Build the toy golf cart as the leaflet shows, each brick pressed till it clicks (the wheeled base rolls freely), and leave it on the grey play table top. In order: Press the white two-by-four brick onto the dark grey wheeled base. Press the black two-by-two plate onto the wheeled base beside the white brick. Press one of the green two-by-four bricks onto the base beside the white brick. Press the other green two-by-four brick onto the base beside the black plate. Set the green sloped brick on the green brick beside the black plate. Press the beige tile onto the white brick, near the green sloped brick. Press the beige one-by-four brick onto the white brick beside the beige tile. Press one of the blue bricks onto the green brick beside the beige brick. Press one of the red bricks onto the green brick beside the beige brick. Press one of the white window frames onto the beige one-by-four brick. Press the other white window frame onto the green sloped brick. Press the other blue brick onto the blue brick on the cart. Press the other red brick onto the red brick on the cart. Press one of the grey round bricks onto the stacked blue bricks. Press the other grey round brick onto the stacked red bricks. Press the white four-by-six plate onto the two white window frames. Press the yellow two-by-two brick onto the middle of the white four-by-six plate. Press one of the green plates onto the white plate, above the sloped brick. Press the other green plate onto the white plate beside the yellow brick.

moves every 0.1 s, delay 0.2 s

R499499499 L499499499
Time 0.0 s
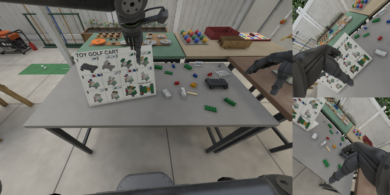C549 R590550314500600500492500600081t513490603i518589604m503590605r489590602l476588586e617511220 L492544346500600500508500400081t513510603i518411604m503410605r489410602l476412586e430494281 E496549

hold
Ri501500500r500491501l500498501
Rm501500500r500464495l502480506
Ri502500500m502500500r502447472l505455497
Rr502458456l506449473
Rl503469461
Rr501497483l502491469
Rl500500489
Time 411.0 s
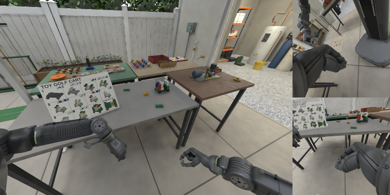C536 R543626305429571493491500600005t513526605i513550606m506537555r491536548l482535544e627578232 L468633311500600501413500550000t513465604i520458605m505458605r492466551l482466547e390569286 E510535

R499473499e500474501 L500474499e500474501
R500474499e500476501 L500475499e500475501
R500476499e500477500 L500476499e500477500
R500475499e500477500 L500475499e500476500
R500476499e499476501 L499475499e500477500
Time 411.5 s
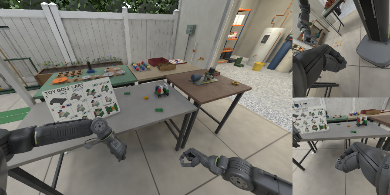C536 R543626305429571493491500600005t513526605i513550606m506537555r491536548l482535544e627578232 L468633311500600501413500550000t513465604i520458605m505458605r492466551l482466547e390568286 E510535

R500475499e500476501 L499475499e500476500
R500476499e500477501 L500477499e501477501
R500477499e500478501 L500477499e501478501
R500479499e499479501 L500479499e501479501
R500482499e499480501 L500482499e501479501
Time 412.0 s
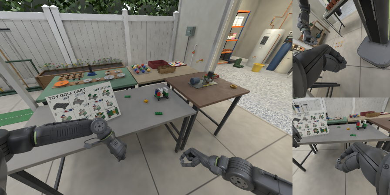C536 R543626305429571493491500600005t513526605i513550606m506537555r491536548l482535544e627578232 L468632311500600501413500550000t513465604i520458605m505458605r492466551l482466547e390568286 E510535

R499486499e498484501 L500486499e502483501
R499491499e499489501 L500491499e502488501
hold
R500498499 L500498499
hold
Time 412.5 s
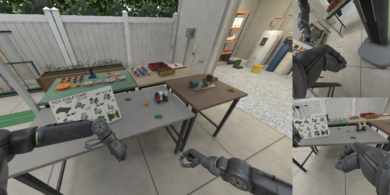C536 R543628305429571493491500600005t513526605i513550606m506537555r491536548l482535544e626579232 L468635311500600501413500550000t513465604i520458605m505458605r492466551l482466547e390570286 E510535

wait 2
E500502
E500517
E500538
E500554
E500550
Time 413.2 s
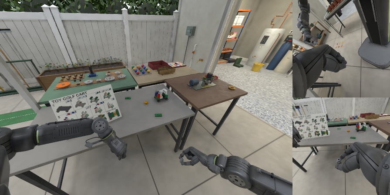C540 R543626306429571493491500600005t513526605i513550606m506537555r491536548l482535544e626577233 L468633312500600501413500549000t513465604i520458605m505458605r492466551l482466547e390567287 E510540

hold
hold
hold
hold
hold
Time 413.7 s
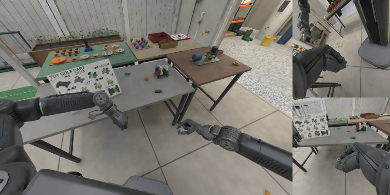C549 R543623308429571493490500600005t513526605i513550606m506537555r491536548l482535544e627574236 L468630313500600501413500549000t513465604i520458605m505458605r492466551l482466547e390564288 E510548

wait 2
B501500500
B505500500
B510500500
B515500500
L500500501 B521500500
B526500500
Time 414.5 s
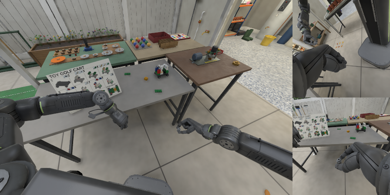C549 R543623309430571493490500600005t513526605i513550606m506537555r491536548l482535544e627574238 L468630314500600501413500549000t513465604i520458605m505458605r492466551l482466547e390565290 E510548

B531501501
B535501501
B540500501
B544500500
B548500500
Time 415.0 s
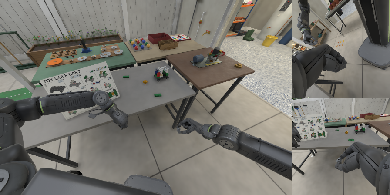C549 R543623309430571493490500600005t513526605i513550606m506537555r491536548l482535544e627574236 L468630314500600501413500549000t513465604i520458605m505458605r492466551l482466547e390565289 E510548

B551501501
B555501501
B558501501
B560500501
B561500501
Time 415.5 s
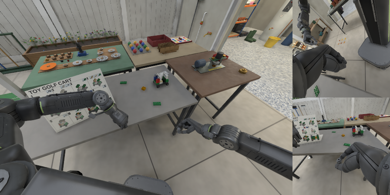C549 R543623308430571493490500600005t513526605i513550606m506537555r491536548l482535544e627574239 L468630314500600501413500549000t513465604i520458605m505458605r492466551l482466547e390564292 E510548

B563500501
B565501501
B565501501
B565501500
B565500501
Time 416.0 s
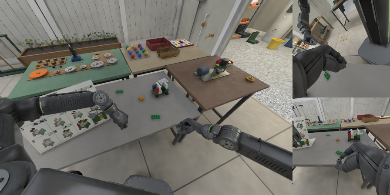C549 R543623308429571493490500600005t513526605i513550606m506537555r491536548l482535544e626574236 L468630314500600501413500549000t513465604i520458605m505458605r492466551l482466547e390564288 E510548

B565500501
B563500501
B561501501
B559501501
B557501501
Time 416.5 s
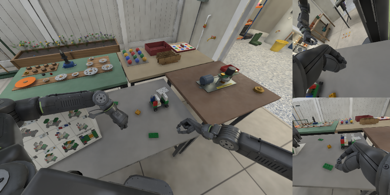C549 R543623308429571493490500600005t513526605i513550606m506537555r491536548l482535544e627574238 L467630313500600500413500549000t513465604i520458605m505458605r492466551l482466547e390564291 E510548

B555500500
B551500500
B547500501
B543501501
B540501501
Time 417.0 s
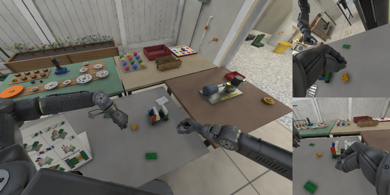C549 R543623308429571493490500600005t513526605i513550606m506537555r491536548l482535544e626574235 L467630313500600500413500549000t513465604i520458605m505458605r492466551l482466547e389564287 E510548

B535500500
B530500500
B525500500
B520500501
B515500501
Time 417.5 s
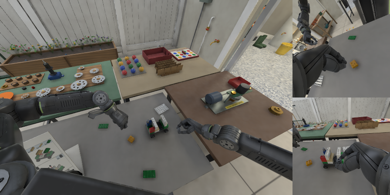C549 R543623308429571493490500600005t513526605i513550606m506537555r491536548l482535544e626574235 L467630313500600500413500549000t513465604i520458605m505458605r492466551l482466547e389564287 E510548

B510500500
hold
hold
hold
hold
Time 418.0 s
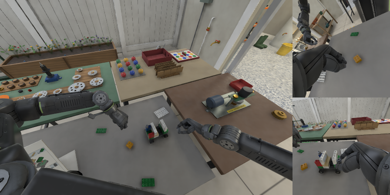C549 R543623308429571493490500600005t513526605i513550606m506537555r491536548l482535544e627574235 L467630313500600500413500549000t513465604i520458605m505458605r492466551l482466547e390564287 E510548

hold
hold
R489508491
R478517482
R469524474
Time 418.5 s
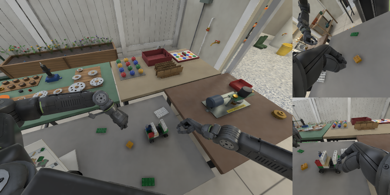C549 R543623308430571493490500600005t513526605i513550606m506537555r491536548l482535544e626574235 L468630313500600500413500549000t513465604i520458605m505458605r492466551l482466547e390564288 E510548

R466527473
R464528472
R464529472
R464528471
R465528472
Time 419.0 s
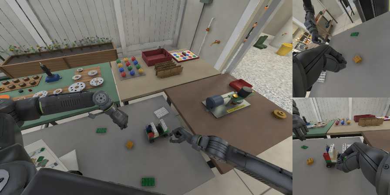C549 R528635296429570493490500600005t513526605i513550606m506537555r491536548l482535544e620590231 L468630314500600501413500549000t513465604i520458605m505458605r492466551l482466547e390564288 E510548

R469527475
R475527479
R483527485500499500500
R490528491
R496527496
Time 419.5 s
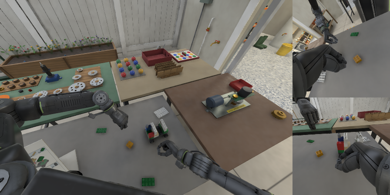C549 R516646287429570493490500600005t513526605i513550606m506537555r491536548l482535544e610603225 L468630314500600501413500549000t513465604i520458605m505458605r492466551l482466547e390564288 E510548

R499524498
R500520499
R500517499
R500515499
R500513499t501506499i501494498
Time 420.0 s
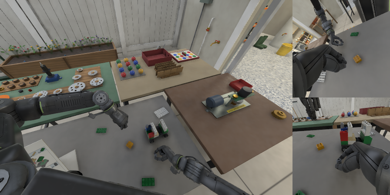C549 R514657286429570492489500599005t513526605i513550606m506537555r491536548l482535544e606607223 L468630314500600501413500549000t513465604i520458605m505458605r492466551l482466547e390564288 E510548

Rt500502500i500498500
R501504499t500499500i500501500
Rt500499500i500501500
Rt500498500i500502500
Rt500498500i500502500
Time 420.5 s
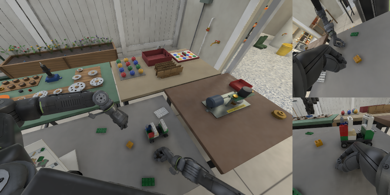C549 R514661286429570492489500599007t513525605i513551606m506537555r491536548l482535544e605608223 L468630314500600501413500549000t513465604i520458605m505458605r492466551l482466547e390564288 E510548

Rt500495499i499507499m500500501r500500501l500500501
Rt500490499i499511499m500499504r500500503l500498502
Rt500491500i500511500r500498505l500499502
Rt500495500m500500504l501498503
Ri500502500m500500504
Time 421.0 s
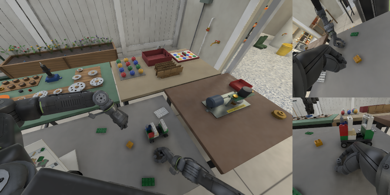C549 R514662286429570492489500599021t512516604i512562605m506536558r491535551l482534546e605608223 L468630314500600501413500549000t513465604i520458605m505458605r492466551l482466547e390564288 E510548

Rr500500502l501499502
hold
Rr500500502l500500501
Rl500500501
Rl500500501
hold
Rl500500501
R500497499 L503500498
R500485499 L515505492t500501500i500498500m500497500r500500501
R502473500500500499500 L530510484500501500500t500509501i501488502m500488501r500500502l500500501
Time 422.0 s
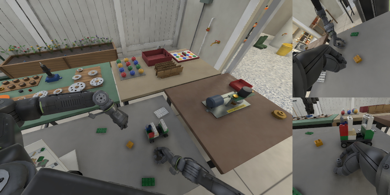C549 R514661286429570492489500599023t512514604i512564606m506536562r491534556l482532550e605608223 L468630314500600501413500549000t513465604i520458605m505458605r492466551l482466547e390564289 E510548

R510464500500499497500 L544515477t500515500i501482501m501482501r500499503
R521462501501498495500 L551517473500502500500i500488499m500486500r500500502l500500501
R535462501501496492500e536459511 L555518471t500508500i499493499r500500502l500500501
R546462502502495490500e540447511 L556519471500502500500l500500501
R552462502502495489500e541438508 L557519471i500498500l500500501
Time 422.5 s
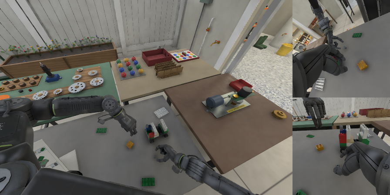C549 R520648286434574492487500599023t512514604i512564606m506536562r491534556l482532550e613599225 L485636305500600500414500551025t513479604i520443605m506441605r492465554l482466548e400572297 E510548

R554462502502495489500 L556519471r500501501l500500501e547522523
R554462502502495489500 L552518472500501499500
R553462502502495489500 L546516475
R553462502502495488500 L537513479l500501501
R552462501502494488500 L528509485501501499500
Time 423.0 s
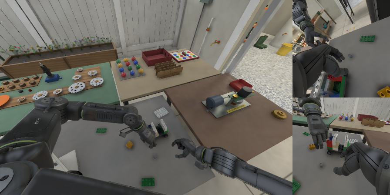C549 R541633287446584490481500598023t512514604i512564606m506536562r491534556l482532550e628571225 L506644294499600500415500552028t513481605i520441605m506441605r492466556l482466549e419581306 E510548

R552462501502494488500 L516505490
R552462501503494489500 L507502496
R552462502503495489500
R552462502503495489500
R552462502503495489500
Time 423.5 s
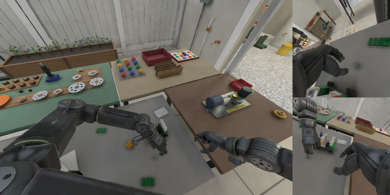C549 R566617289463592490473500596023t512514604i512564606m506536562r491534556l482532550e630546215 L516647290500600500415500553028t513481605i520441605m506440605r492466556l482467550e426585307 E510548

R552462502503494489500
R553462501504494489500
R552462501504494489500
R552462501504495489500
R552463501504495489500
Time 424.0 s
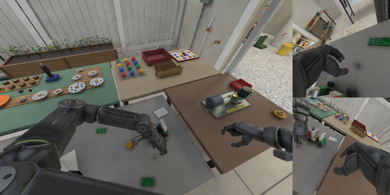C549 R590601290480598493466500594023t512514604i512564606m506536562r491534556l482532550e625533204 L516647290500600500415500553028t513481605i520441605m506440605r492466556l482467550e426585307 E510548

R549465501504495490500
R545468501504495490500
R536474501504496492500
R528480500503497494500
R516488500501499496500
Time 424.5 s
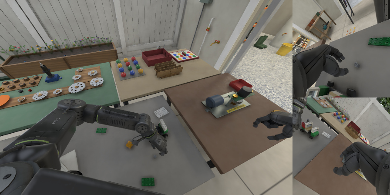C549 R614585292496600499458500591023t512514604i512564606m506536562r491534556l482532550e623531199 L516647290500600500415500553028t513481605i520441605m506440605r492466556l482467550e426585307 E510548

R507493499
R501497499500500499500
R499499499
hold
hold
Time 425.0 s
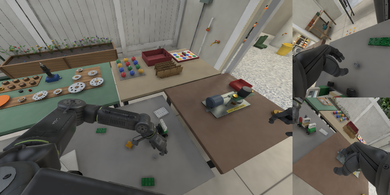C549 R618582292500600500457500590023t512514604i512564606m506536562r491534556l482532550e623531198 L516647290500600500415500553028t513481605i520441605m506440605r492466556l482467550e426585307 E510548

hold
R498500499 L498500499
R497500499
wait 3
L495509494
L492517489
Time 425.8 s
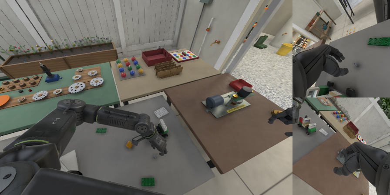C549 R618582292500600500457500590023t512514604i512564606m506536562r491534556l482532550e623531198 L516647290500600500415500553028t513481605i520441605m506440605r492466556l482467550e426585307 E510548

L490523486499500500500
L491522488
L494520492
L496518496
L498516498
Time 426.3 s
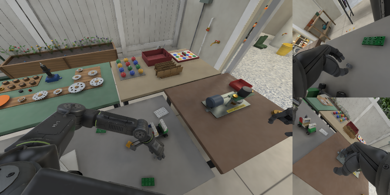C549 R618582292500600500457500590023t512514604i512564606m506536562r491534556l482532550e623531198 L513655286500600499415500553028t513481605i520441605m506440605r492466556l482467550e424589304 E510548

L499513499
L499509499
hold
hold
Lt500497500i500503500m500503500
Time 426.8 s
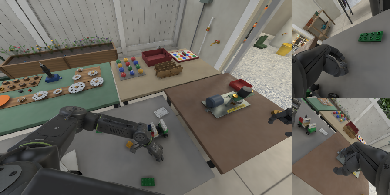C549 R618582292500600500457500590023t512514604i512564606m506536562r491534556l482532550e623531198 L512661285500600499415500553028t513481605i520441605m506440605r492466556l482467550e425592303 E510548

Lt500494500i500505500m500505500
Li500505500m500505500
Lt500495500i500505500m500505500
Lt500495500i500505500m500505500
Lt500495500i500505500m500505500
Lt500495500i500506500m500506500
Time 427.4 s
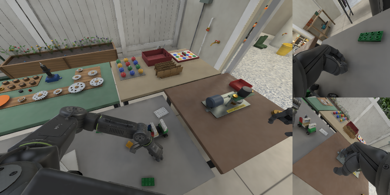C549 R618582292500600500457500590023t512514604i512564606m506536562r491534556l482532550e623531198 L512661285500600499415500553014t513474605i520448605m506448605r492466556l482467550e425592303 E510548

Lt500500499i500506500m500500499
Lt500498499i500503500m500502499
Lt500491498i499502499m499504498r500500499
Lt501487497i499502498m499506498r500500497l501500498
Li499503498
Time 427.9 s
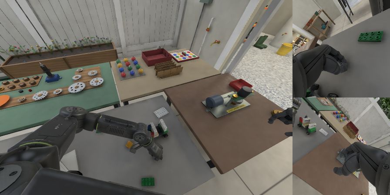C549 R618582292500600500457500590023t512514604i512564606m506536562r491534556l482532550e623531198 L512661285500600499415500553010t513473605i520453606m505449606r492466555l482467550e425592303 E510548

Lt501490497m500506498
Lr500500498l501500498
Lr500500498
hold
Lm500507497r500500498l500500498
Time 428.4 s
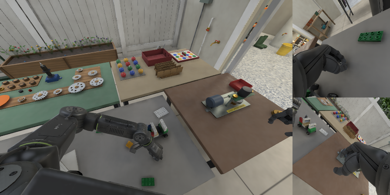C549 R618582292500600500457500590023t512514604i512564606m506536562r491534556l482532550e623531198 L512661285500600499415500553008t513471605i520452605m505449606r492467551l483467547e425592303 E510548

hold
R497501500t500498500i500503500 L499497499
R486509504499500502500t500492500i500508500 L499487500r500499498l500499499
R473519510498501504500t500487500i500513500 L498475501500501500500
R461527516497501506500t500483500i500516500 L497465504500502500500
R454532519497501507500t500483499i500516499 L496460508500503500500e495476512
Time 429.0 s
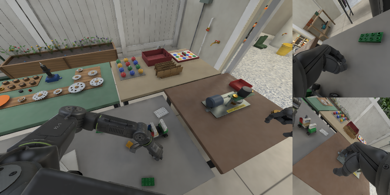C549 R614585293498600499457500590034t512507604i512572606m506536562r491534556l482532550e624532201 L512657285500600500416500554009t513471605i520452605m505449606r492466549l482466544e424590304 E510548

R452534520497501507500t501488499i501511498 L495456515500504500500t500489496i499504498r499499499l500499499
R451534520497502508500 L493452522500504500500t500488496i499505498m499508497
R451534520497502508500t500498499 L491451528500505500500t500487496l500499499
R450534520497502508500 L489456533499505500500r500499499
R450534520497501508500 L488470538499505500500
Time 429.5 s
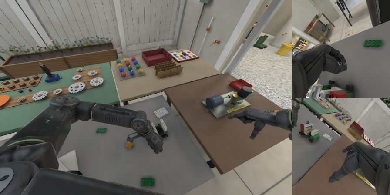C549 R594600302487599493459501591059t513490603i513587604m506536562r491534556l482532550e629543213 L510638292500600500419500558008t513471605i520452605m505449606r491465548l482465543e420579308 E510548

R451535520497501508500t500499500 L488485540499504500500
R451535520497501508500 L489497535500503500500
R451535520498502507500 L492503527500502500500t500491497i499503499m500507497
R451534519498502507500e488545537 L494504515
R451535519498502508500 L497502506
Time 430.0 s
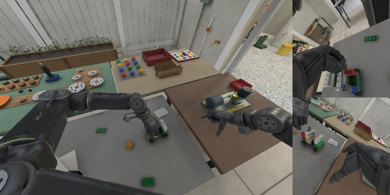C549 R570617311474596488461501592060t513489603i513587604m506536562r491534556l482532550e629564229 L506631309500600499422501563008t513471605i520452605m505449606r491464547l482465543e418574309 E510548

R451535519497501508500
R451535520497501508500
R452535520497501507500
R453534520498502507500
R455532518498502507500
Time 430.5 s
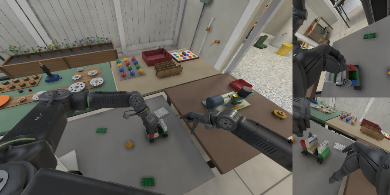C549 R551631319463592484462501593060t513489603i513587604m506536562r491534556l482532550e620583245 L505631309500600499422501563008t513471605i520452605m505449606r491464547l482465543e419574309 E510548

R460529516498502507500
R467524512499501505500
R475519509499501504500
R485511506
hold
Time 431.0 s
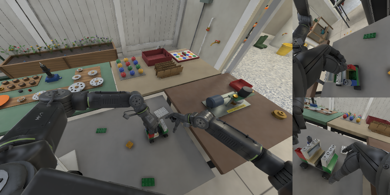C549 R534643326455587482464501593060t513489603i513587604m506536562r491534556l482532550e609596253 L505631309500600499422501563008t513471605i520452605m505449606r491464547l482465543e419574309 E510548

hold
hold
hold
Lt499491497
hold
R501499499
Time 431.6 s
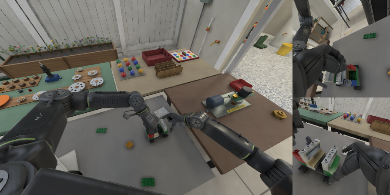C549 R533644327454587482465500594060t513489603i513587604m506536562r491534556l482532550e607597254 L505631309500600499422501563008t513471605i520452605m505449606r491464547l482465543e419574309 E510548

hold
hold
hold
R496506497
R493512494
R491515494500500501500
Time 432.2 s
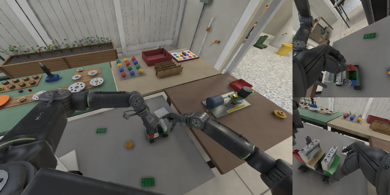C549 R533644327454587482465500594060t513489603i513587604m506536562r491534556l482532550e607597254 L505631309500600499422501563008t512471605i520452605m505449606r491464547l482465543e419574309 E510548

R492513495
R493511496
R494509497
R496506497
hold
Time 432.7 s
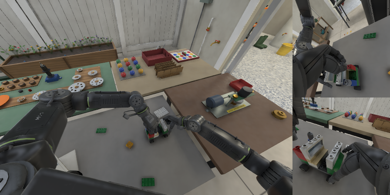C549 R530650325453586482465500594060t513489603i513587604m506536562r491534556l482532550e605600253 L505631309500600499422501563008t512471605i520452605m505449606r491464547l482465543e419574309 E510548

hold
Rt500503501i500497501
Rt500508501i500492501
Rt500512501i500489501
Rt500506500
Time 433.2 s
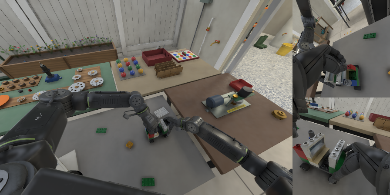C549 R529651325453586482465500594058t513491604i513585605m506536562r491534556l482532550e605601253 L505631309500600499422501563008t512471605i520452605m505449606r491464547l482465543e419574309 E510548

Rt500504500i500506499
Rt500503500i500503499
Rt500509500i500494500m500500499r500500499l500501499
Rt500513500i500485500m500500497r500500497l501500498
Rt500515500i500487500l501500498
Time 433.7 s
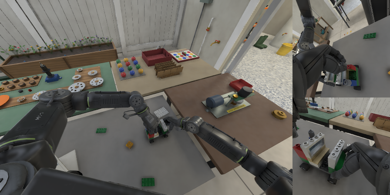C549 R529651325453586482465500594045t513501604i513580606m506536562r491534556l482532550e605601253 L505631309500600499422501563008t512471605i520452605m505449606r491464547l482465543e419574309 E510548

Rt501516500i500490500m500500497l501500498
Ri501489500m500500497r500500498l501500498
Rr500500498
Rm500500497r500500498l500500498
hold
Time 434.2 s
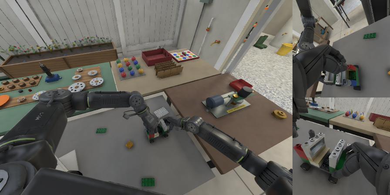C549 R529651324453586482464500593039t512504605i513576606m506536557r492534552l483533547e605601253 L505631309500600499422501563008t512471605i520452605m505449606r491464547l482465543e419574309 E510548

Rm500500497r500500498l500500498 L499501499
L498506500498501496500
Rt503515499i500489500m500501498r500501498l500501499 L496512501495501493500
L496514501494500491500
L496513500494500492500
Rt501512500i500488500r500501499l500501499 L498510500496500494500
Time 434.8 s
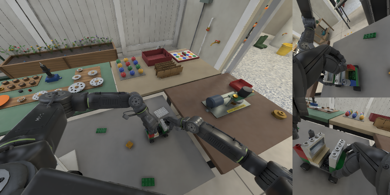C549 R529651325453586482464500593039t513505605i513576606m506537553r492534549l482533544e605601253 L505635310506600494423508563008t512471605i520452605m505449606r491464547l482465543e417577307 E510548

Rt501511500i500489500 L499506499497500496500
Rt500509500i500491500r500501499 L500504499
Rt500509500i500493500l500501499 L500503499
Rt500508500 L500502499
Rt500506500i500495501 L501501498
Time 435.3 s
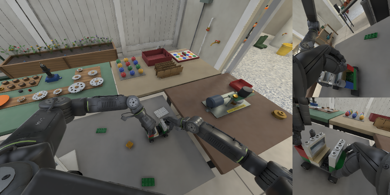C549 R529651325453586482464500593040t513505605i512576605m506537553r492535548l482534543e605601253 L504638310512599490424516563008t512471605i520452605m505449606r491464547l482465543e416580305 E510548

Rt500505500i500496501m500500501l500500501 L502501497501500501500t500489497m500508497
Rt500504500i500497500m500500502r500500501l501499502 L503501496502500502500t500488496i499504499m500509496
Rt501508500i501492500r500500502 L503501496504500504500t500487496
Rt501513500i501487501r500500501 L503500496505500507500e507491508
Ri501488501m500500499r500500499l500500499 L502500497507500509500e509489509
